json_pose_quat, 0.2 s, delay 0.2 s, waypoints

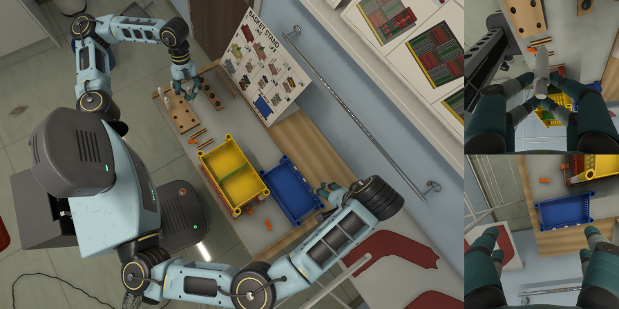R 574 -286 369, 0 0 -100, 0 100 0, 112, tips 19 -66 131, 19 66 131, -19 66 131, -19 -66 131. L 350 259 269, -4 -36 -93, 100 -9 0, 16, tips 18 16 130, 19 -16 131, -19 -7 128, -19 4 127. Base. Camera 271 -231 1066, 16 27 -95, 92 -39 4
{"right": {"position": [0.574, -0.286, 0.369], "rotation": [0.001, 0.000, -1.000, 0.001], "gripper": 0.112, "thumb": [0.019, -0.066, 0.131], "index": [0.019, 0.066, 0.131], "middle": [-0.019, 0.066, 0.131], "ring": [-0.019, -0.066, 0.131]}, "left": {"position": [0.350, 0.259, 0.269], "rotation": [0.124, 0.726, 0.663, -0.138], "gripper": 0.016, "thumb": [0.018, 0.016, 0.130], "index": [0.019, -0.016, 0.131], "middle": [-0.019, -0.007, 0.128], "ring": [-0.019, 0.004, 0.127]}, "base": [0.000, 0.000, 0.000]}

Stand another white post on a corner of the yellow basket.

{"right": {"position": [0.574, -0.287, 0.369], "rotation": [0.001, 0.000, -1.000, 0.000]}, "left": {"position": [0.380, 0.148, 0.309], "rotation": [0.129, 0.726, 0.661, -0.140], "gripper": 0.000, "thumb": [0.018, 0.005, 0.126], "index": [0.019, 0.002, 0.124], "middle": [-0.019, -0.001, 0.125], "ring": [-0.019, -0.001, 0.124]}}
